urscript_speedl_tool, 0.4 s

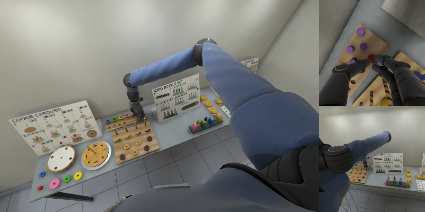R -171 835 576, -1 100 0, 81 0 -59, 6, tips 0 -15 177, 15 15 179, -15 11 178. Base. Head -15 50. Camera 884, 0 77 64, 100 0 0

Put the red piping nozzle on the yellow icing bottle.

speedl(in_tool([0.003, 0.003, -0.180, 0.00, 0.00, 0.00]), a=5)
rq_move(251)
set_thumb([0.000, 0.000, 0.000])
set_index([0.000, 0.000, 0.000])
set_middle([0.000, 0.000, 0.000])
set_base([0.000, 0.000, 0.000])
set_head([0.00, 0.00])
